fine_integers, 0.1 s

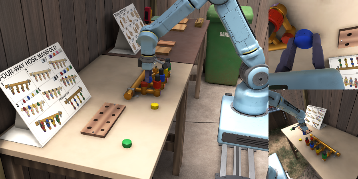R 517 122 120, 1 0 -100, 0 100 0, 32. Camera 204 1311 662, 27 -86 -44, -95 -30 0
51743,12250,12005,66,31362,-6,3218

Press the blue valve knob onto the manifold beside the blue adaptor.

53110,7115,12069,78,31346,-35,2163
